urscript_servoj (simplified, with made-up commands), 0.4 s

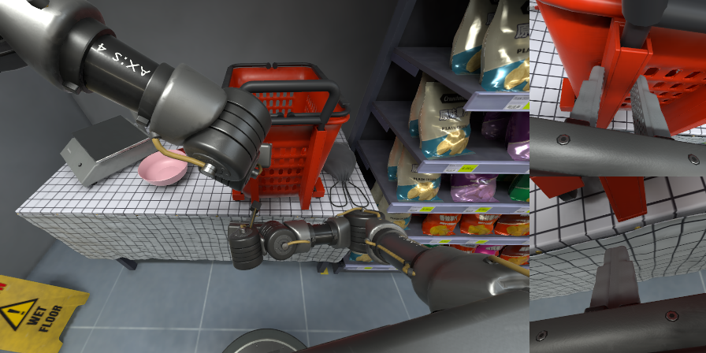R joints 45 15 -84 113 -7 -105 -78, 493 -40 55, 74 -11 -67, -20 -98 -6, 0. L joints 127 -10 -112 118 -67 -34 23, 532 -68 325, 79 -27 -54, -31 -95 1, 27. Torso joints 704. Camera 130 -17 642, 68 -14 -72, -21 -98 0
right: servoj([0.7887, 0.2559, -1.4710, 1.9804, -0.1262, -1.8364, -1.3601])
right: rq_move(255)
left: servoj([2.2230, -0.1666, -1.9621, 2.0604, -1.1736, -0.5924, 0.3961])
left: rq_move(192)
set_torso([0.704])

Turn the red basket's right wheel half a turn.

right: servoj([0.7998, 0.6526, -1.5187, 2.2539, -0.1990, -1.5198, -1.3986])
left: servoj([2.2209, -0.1348, -1.9671, 2.0823, -1.1683, -0.6037, 0.3818])
left: rq_move(255)
set_torso([0.705])
